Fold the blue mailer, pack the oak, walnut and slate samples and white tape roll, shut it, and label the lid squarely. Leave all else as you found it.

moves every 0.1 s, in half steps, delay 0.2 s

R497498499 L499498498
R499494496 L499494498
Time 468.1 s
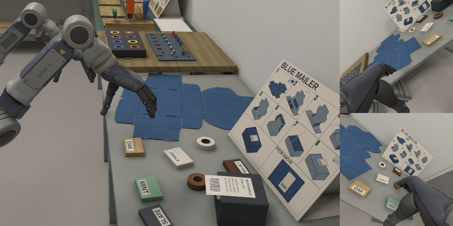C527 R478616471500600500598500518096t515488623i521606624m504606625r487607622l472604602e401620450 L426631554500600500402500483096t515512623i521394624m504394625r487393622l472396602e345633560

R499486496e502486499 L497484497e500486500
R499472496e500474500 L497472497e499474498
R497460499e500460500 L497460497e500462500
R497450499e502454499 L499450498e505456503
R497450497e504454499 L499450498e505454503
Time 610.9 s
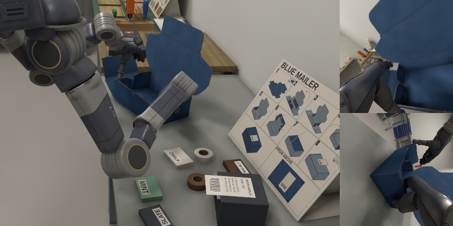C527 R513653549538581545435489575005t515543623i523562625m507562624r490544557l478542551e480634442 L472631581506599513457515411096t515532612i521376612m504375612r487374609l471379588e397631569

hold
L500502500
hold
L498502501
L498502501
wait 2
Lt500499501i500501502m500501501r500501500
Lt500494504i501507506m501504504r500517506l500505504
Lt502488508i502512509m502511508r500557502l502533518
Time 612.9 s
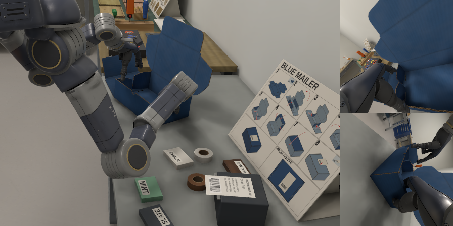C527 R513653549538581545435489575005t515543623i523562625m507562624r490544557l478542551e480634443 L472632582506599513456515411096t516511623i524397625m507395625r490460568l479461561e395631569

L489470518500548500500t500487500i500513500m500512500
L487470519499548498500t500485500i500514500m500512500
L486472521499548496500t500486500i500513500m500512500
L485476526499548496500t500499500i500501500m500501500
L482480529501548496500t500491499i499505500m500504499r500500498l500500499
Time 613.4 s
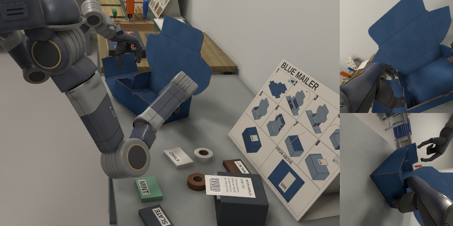C527 R513653549538581545435489575005t515543623i523562625m507562624r490544557l478542551e480634442 L469624586511599509424515437054t515488624i524419625m506418625r490460567l479461560e387631574

L479484532500548494500t500498500i500504500m500505500r500500499l500501500
L477486535499548492500m500504500
L477486539501548491500i501500500l500500501
L477488539501548489500t501489498i500505499m500504499r500499499l500499499
L475490540501548489500t500500501i500500501m500501500r500500501l500499500
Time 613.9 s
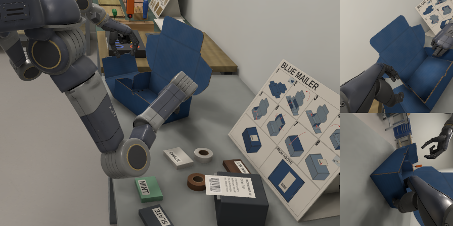C527 R513653549538581545435489575005t515543623i523562625m507562624r490544557l478542551e480634442 L465619594519598503405519476037t515479624i524428625m506427625r490460566l479461559e378630578

L474494542501548489500t500496500i499503500m500503500r500499500e481478527
L474498544499548490500t499505501i500498501m500499501r500500501
L472508551499548490500i500499500
L468520557498546488500
L464538564498542486500t500501500
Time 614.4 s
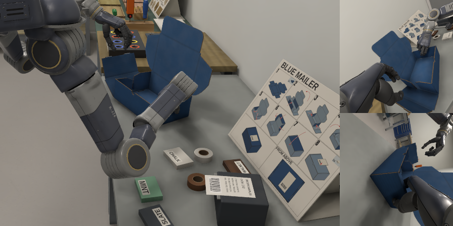C527 R513653549538581545435489575005t515543623i523562625m507562624r490544557l478542551e480634442 L458617605527596493406528520031t515476624i523430625m506429625r490459566l478460560e373625585

L464554570496538487500
L468556563495532491500
L475546548498524492500
L486526528499514496500
hold
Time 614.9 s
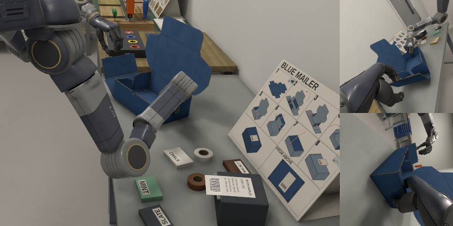C527 R513653549538581545435489575005t515543623i523562625m507562624r490544557l478542551e480634442 L449627622533592478423540551035t515478624i524428626m506428625r490460566l478460560e374617592

hold
hold
hold
hold
hold
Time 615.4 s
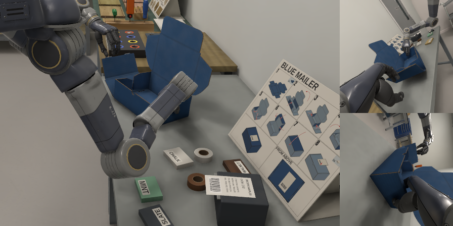C527 R513653549538581545435489575005t515543623i523562625m507562624r490544557l478542551e480634442 L448630626533591475427541555035t515478624i524428626m506428625r490460566l478460560e376614594

hold
L501500497
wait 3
Lt500504501i500493500m500498500
Lt500521501i500475498m500485500r500500508l500500502
Lt500540495i499456490m499469497r497482537l500497524
Lt498547486i498452483m498454488r496443547l496469544
Lt500538482i497468485m498459485r496417529l490428531
Lt499521486i498484489r498428502l490422503
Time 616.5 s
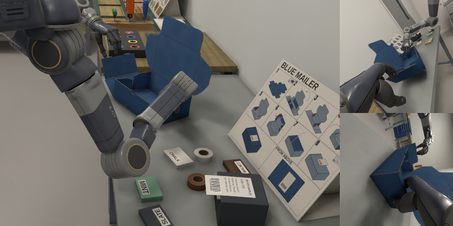C527 R513653549538581545435489575005t515543623i523562625m507562624r490544557l478542551e480634442 L448631626533591475427541555074t515498625i524404624m506413625r490459579l479462566e376614594

Lt501509492m499488492r502462490l492446481
Lm499495496r502486493l501481486
L501498497t501498502i500501502m500502503r502500501l503496496
L508482487503492501500t500495504i500504505m500504504r500503503
L516464470504482505500l501501501
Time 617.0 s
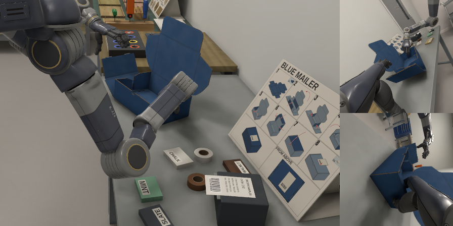C527 R513653549538581545435489575005t515543623i523562625m507562624r490544557l478542551e480634442 L448631626533591475427541555096t515536607i521371607m504371609r487372606l467378587e376614594

L523448453505472509500t500496502i500502501
L532440442506462513500t500499501i500502501e485526480
L533450439504458513500
L532466442502456512500
L529484447499454511500
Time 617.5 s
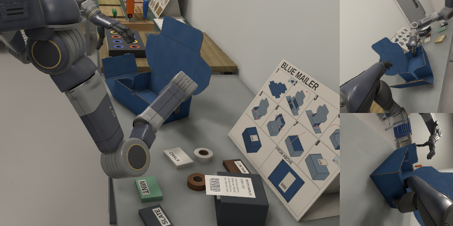C527 R513653549538581545435489575005t515543623i523562625m507562624r490544557l478542551e480634442 L453621617531594485415534541096t515531611i521375611m504375613r487375609l471379588e373620590

L527496447499454509500
L525504448499454509500
L524508450499456509500
L525510452499456509500
L525510454499454511500
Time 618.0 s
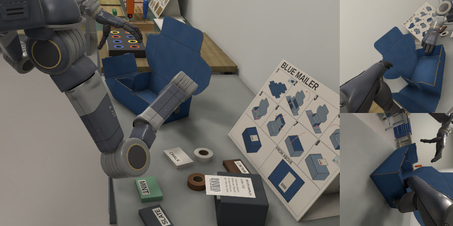C527 R513653549538581545435489575005t515543623i523562625m507562624r490544557l478542551e480634442 L460617603524597498403524501096t515531612i521376612m504375613r487375609l471379588e373627583

L524512457501454508500
L523516459502454506500
L519522462501452504500
L519526467501452504500
L518530471503454501500
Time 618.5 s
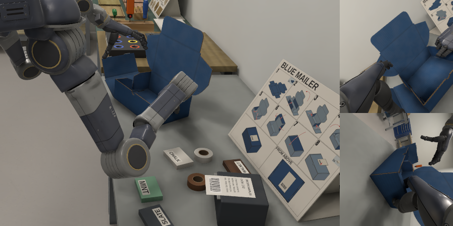C527 R513653549538581545435489575005t515543623i523562625m507562624r490544557l478542551e480634443 L466620593517598505408518465096t515531612i521376612m504375613r487375609l471379588e380630578

L515536476504454499500e525508479
L515538481503454497500
L513538483503454497500
L512536486503460497500
L509528489503470497500
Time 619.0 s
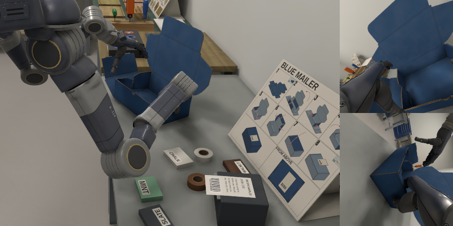C527 R513653549538581545435489575005t515543623i523562625m507562624r490544557l478542551e480634443 L471629584512598514435518426096t515531612i521376612m504375613r487375609l471379588e388632572

L504516492504482499500
hold
L500500500500500500500
hold
hold
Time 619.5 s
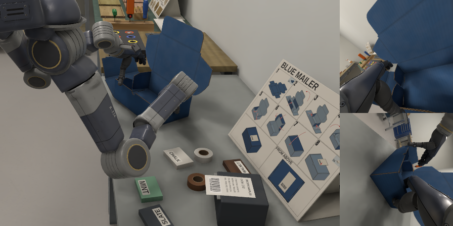C527 R513653549538581545435489575005t515543623i523562625m507562624r490544557l478542551e480634443 L473635582510598519455522413096t515531611i521376612m504375613r487375609l471379588e392633568

hold
L499518503
L500536506500498500500
L501540508498498501500
Rt501516493i499493497m499496498l501500500 L502534508496500501500
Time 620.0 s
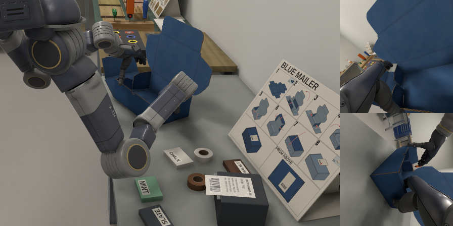C527 R513653549538581545435489575005t515543623i523562625m507562624r490544557l478542551e480634443 L473637582510598519454521414096t515531611i521376612m504375613r487375609l471379588e392634568

L504526507494500502500
L507518508492498502500
L506512506493500504500
L505508503493500504500t502499501
L503506501494500502500
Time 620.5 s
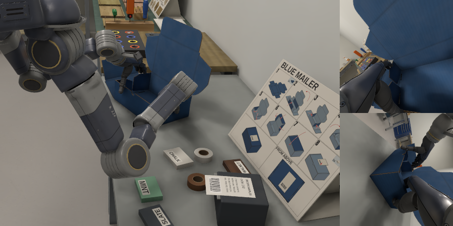C527 R513653549538581545435489575005t514543623i523562625m506562624r490544557l478542551e480634443 L474645584508599515455517412096t514532611i521376612m504375613r487375609l471379588e389635566

L500506500492500502500t503498501
L500508500493500504500
L502510499493500504500
L500512500491500505500m501503502
L501514502491500505500e505494509
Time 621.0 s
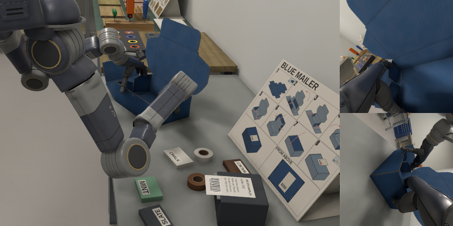C527 R513653549538581545435489575005t514543623i523562624m506563624r490544557l478542551e480634443 L475646585505599509455510412096t515532611i521376612m503373611r487375609l471379588e391635567

Lm502506504
L500514500493500504500t500498502i500502501m502503502r500505504l501504504
Lt500495503i500503502m502504502
Li500503502
Rt501514494i500494498m500496499
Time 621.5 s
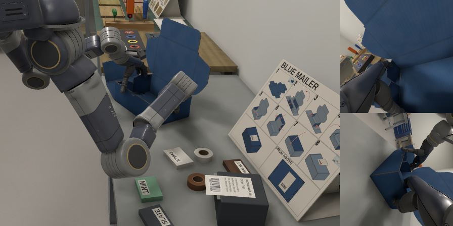C527 R513653549538581545435489575005t514543623i523562625m506563624r490544557l478542551e480634443 L475646585505600507455508411096t515532611i521376612m502371610r487376610l471380589e391634568

R500506500t500511496i500496499m500497499
Rt500509497i500497500m500498500
R500504500t500507498i500498500m500499500
R499504503t500506498
Rt500505498m500499499
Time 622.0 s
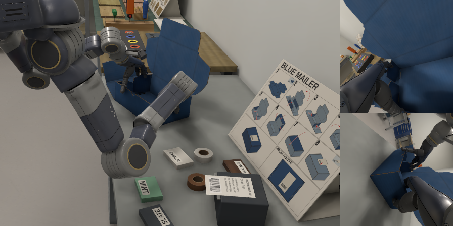C527 R513653549538581544435489575005t514542623i524562625m506563624r490544557l478542551e480634443 L475647585504600506455508411096t514531611i521379614m503370608r487379613l472383592e391634568

Ri499498499m500500499
Rt500505498i499499499
hold
Rt500505499m500500501
Rt500504499i500499500
Rr500499500l500499501
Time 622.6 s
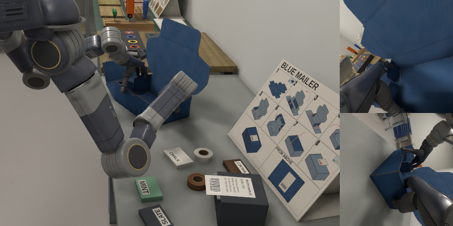C527 R513653549538581545435489575007t514542623i523563625m506564624r490544557l478542551e480634443 L475647585504600506455508411096t514531611i521379614m503369608r487379613l472383592e391634568

L499512498495498504500
Rm500500499 L501512496493496504500
L501512496493494504500
L502514493495494504500
L502514493495494504500
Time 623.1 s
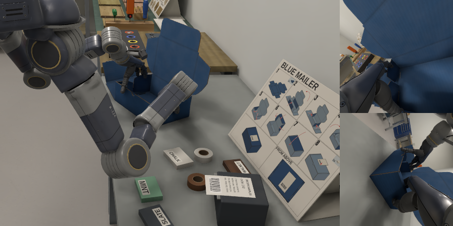C527 R513653549538581545435489575007t514542623i523563625m506564624r490543557l478541551e480634443 L475647584504600506456507410096t512530612i521379614m504368608r487379613l472383592e392633568

L502512493495494504500
L502512493494492502500
L502512493494492502500
Rt501504498
hold
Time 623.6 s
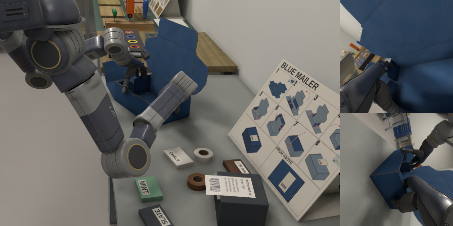C527 R513653549538581545435489575008t514542623i523563625m506564624r490543557l478541551e480634443 L476647583503600505461506408096t511529612i521379614m504368608r487380613l472383592e394633568

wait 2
L501512496495500504500
Rt500505499
hold
L501514497493498504500
hold
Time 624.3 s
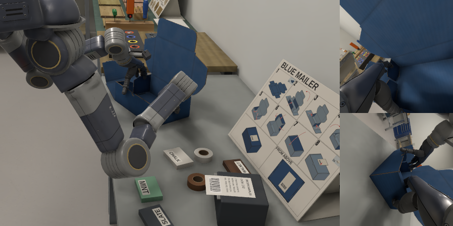C527 R513653549538581545435489575008t514541623i523563625m506564624r490543557l478541551e480634443 L476647582503600505462506408096t511529612i521379614m504368608r487380613l472383592e395633568

hold
L499514498494500502500
hold
Rt501505498
Rt501507498m500499500
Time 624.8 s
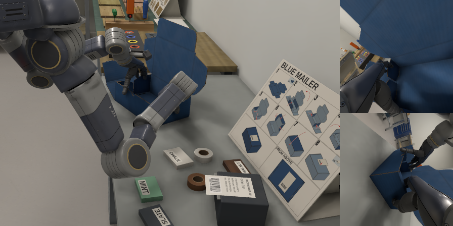C527 R513653549538581545435489575008t514541623i523563625m506564624r490543557l478541551e480634443 L476647582503600505462506408096t511529612i521379614m503368608r487380613l472383592e395633568

R498510501498502501500t501509497i500497499m500498500
R496514501498506501500r500500499
R496520501497506499500t501509496i500496499m500497499
R496524501l500501499
R497530503493502498500t502508497
R497534503491504497500
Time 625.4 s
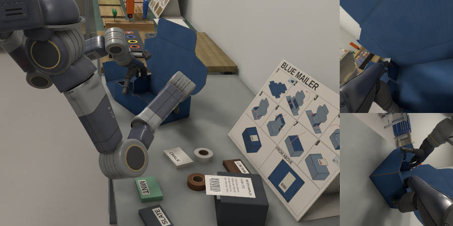C527 R513653549540581544437489577006t514542623i523562625m506563624r490544557l478541551e479635443 L476647582503600505462506408096t511529612i521379614m503368608r487380613l472383592e395633568

R497538503489504497500
R497542503489504497500
R497544503489502499500
R496544501
hold
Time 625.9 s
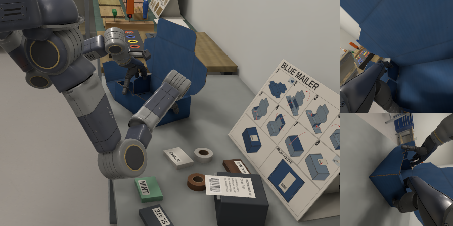C527 R513653549544580540440493580006t515542623i524562625m506563624r490544555l478542550e478635443 L476647582503600504462505408096t512528613i521379614m504368608r487380613l472383592e395632568

hold
R498534501
R497522499494496502500
R498512501497496503500 L499512498
R498502501499496503500
R498498501501496502500
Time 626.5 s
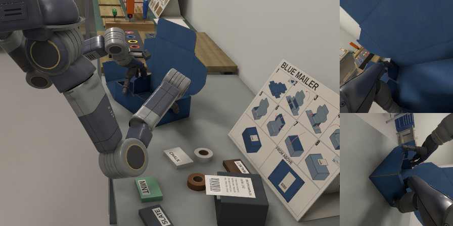C527 R513653549544581539440494580006t514542623i524562625m506563624r490544555l478542550e479635443 L476647582503600505462505408096t512529613i521379614m504368607r487380613l472383592e395633568

R498496501
R497494499
Rt501506498m500499500 L497514497
Rt501507498
Rt501508497m500498499
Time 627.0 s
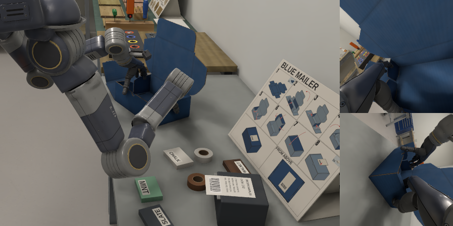C527 R513653549541582540438493578006t515542623i524562625m506563624r490543556l478542550e480634443 L476647582503600505462505408096t512529612i521379614m503368608r487380613l472383592e395633568

Ri499496499m500497499
Rt501506498i499497499m500498499
R498496501502500499500t500502500i500499500m500499500
R497496503t500499500i500501500m500501500
R497496503t500498500i500502500m500503500
R497498503t500498499i500503500m500503500
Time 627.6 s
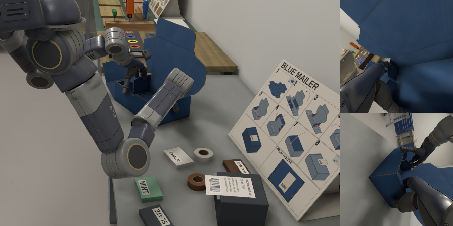C527 R512652549541581541438492578007t515541624i523563625m506563624r490543556l478542550e479634443 L476647582503600504462505408096t512529613i521379614m504368608r487380613l472383592e395633567

R497498503
R497500503
R497500503m500498500
Rt500503499m500496500
Rt500504499i500498499m500496500
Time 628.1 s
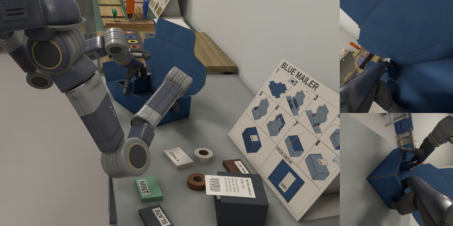C527 R512652550542581541438492578016t515536624i524567625m506566624r490543556l478542550e480634444 L476647582503600505462505408096t512528613i521379614m504368608r487380613l472383592e395633567

hold
Rt500505499m500497499
Rt500506499
Rm500497499
Rt500507498m500497499
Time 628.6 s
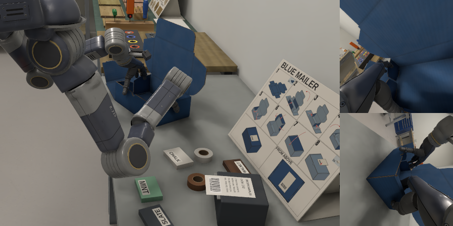C527 R512652550542581541438492578014t515536624i524566625m506564625r490543556l478542550e480634444 L476647582503600505462505408096t512528613i521379614m504368608r487380613l472383592e395633567

Rm500496499
hold
Rt500507498i500500501
Ri500499501
Rt501508498i500497500m499497499
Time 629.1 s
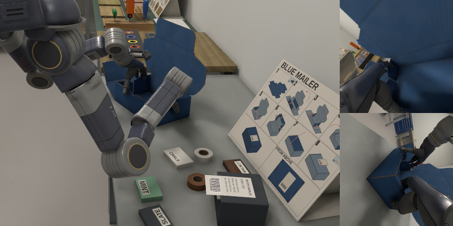C527 R512652550542581541438492578012t515537624i524565625m506563625r490543556l478542550e480634444 L476647582503600505462505408096t512528613i521379614m503368608r487380613l472383592e395633567

L497512499495502504500
L496512499495504504500
Rt501508497m500497499 L494512500494506502500
L494512500494508502500
L494512500
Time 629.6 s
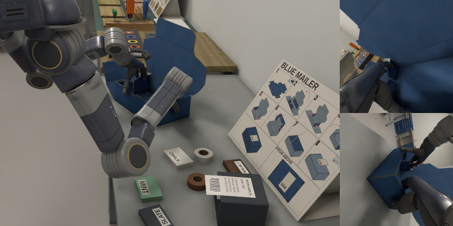C527 R512652550542581541438492578010t515537624i524563625m506562625r490543556l478542550e480634444 L476647582503600505461505408096t514528613i521379614m503368608r487380613l472383592e395633567

hold
Rt501508497
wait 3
L494512500493502504500
Rm500498498 L494510502491502505500
hold
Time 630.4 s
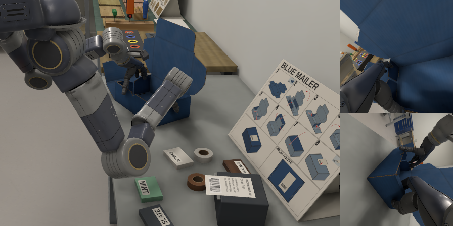C527 R512652550542581541438492578009t515538623i524563625m506562624r490543556l478542550e480634444 L475647582503600504458505409096t515528613i521379614m503369608r487380613l472383592e393633567

L496512501493500504500
Rm500498499 L496512499
hold
Rm500498500
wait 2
Ri500499500 L494512500493504504500
Rt501507498 L492512502493506504500
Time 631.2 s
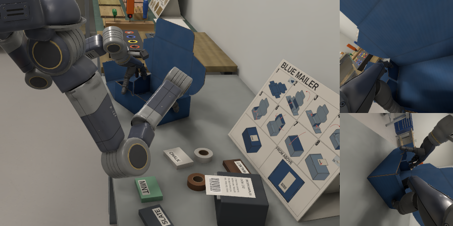C527 R512652550542581541438492578009t515539623i524563625m506562624r490543556l478542550e480634444 L475647582502600504458504409096t515528613i521379614m503368608r487380613l472383592e394633568

L492512502492506502500t500499501r500495496l499496496
L494512500492506502500t500498502
L496512499493506504500t500497502i500501500
L496512499m501506504
Lt500499500i500500499
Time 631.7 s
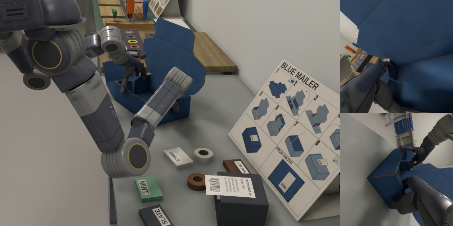C527 R512652550542581541438492578009t515539623i524563625m506562624r490543556l478542550e480634444 L474647583503600503454504411096t515526615i521379614m503369608r487375609l471379589e392634568

Lt500502499i500499500r500506505l501505505
hold
Rt500502500i499500500m500500501r500499502l500499502 Lt500500501i500501501
Rt501504499i499498500m500499500r500497509l501497508 Lt500498501i500501500r500496496l499496496
R499502503t501509497i499495499m500496499r500498506l501498506 Lt500499500i500500499
R501502502501500502500t502512495i499494498m500494497r500500501l501500501 Li501500500r500501501l500501501
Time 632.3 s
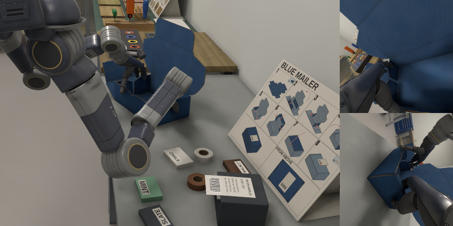C527 R512652550542581541438492578009t515538623i524563625m506562625r490543556l478542551e480634444 L474647583502600504453504412096t515527615i521379614m503369608r487380614l472384593e392634568

R502504499503498503500t501510496i500496498m500496498r500500497 Lt500501499l501504504
R502506499t501511496i500497499r500500497 Lt500499501i500501501
R500506500503498501500t502512496i500496499m499496498r500501497l501501498
R501508497503498501500m499495498r500501497l500501498e500498494
R501512497l500501498
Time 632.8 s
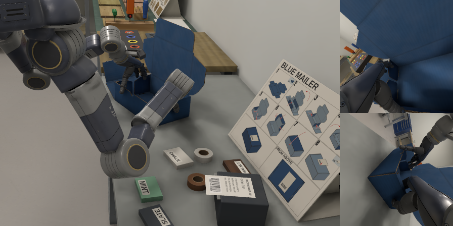C527 R512652549540581543438490578006t515540623i523560624m506561624r490541560l478540554e479635444 L474647583502600503453504412096t515527614i521380614m503369608r487380614l471383593e392634568

R500516500498500501500i499495498m500494498r500501498l500501498
R500520500496502499500
R500524500495502497500 Lt500501499i500498498r500495496l499495495
R501528502493502498500 Lr500494495
R501532502 Li500498499
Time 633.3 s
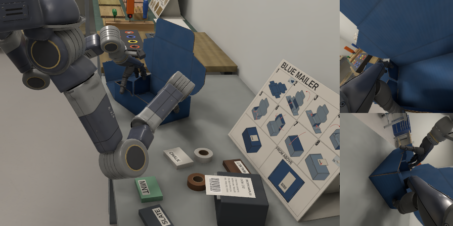C527 R512653549540580544438489577005t514541622i523560624m506561624r490543556l478542551e479634443 L474647583502600503453504412096t515526615i521381615m504369608r487380614l472384593e392634568

R500534500493502498500 Lt500502499i500498499
R500536500
Lt500504498i500498499m500507506
R502536499492500502500 Lt500503498i500498499m500508506
Lm501509507
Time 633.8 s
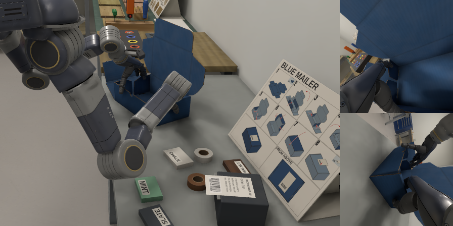C527 R512654549543580542439491579005t513541622i523560624m506561624r491543556l478542551e478635443 L474647583502600503453504412096t515528613i521378612m504369608r487374609l470379588e392634568

Lm501510507
Lm501511507
Lm501512507
Lm501513507
Lm501513507
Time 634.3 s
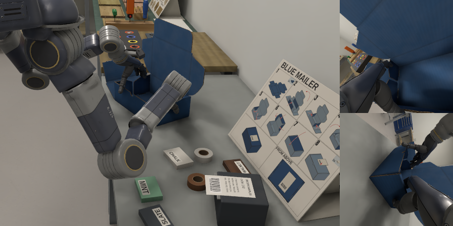C527 R512654549543580541439491579005t513541622i523560624m506561624r491543556l478542551e478635443 L474646583503600504453504412096t515531611i521376612m503370610r487374609l470379588e392634568

Lm501514507
Lm501514507
Lm500515507
Lm500515506
Lm499515506
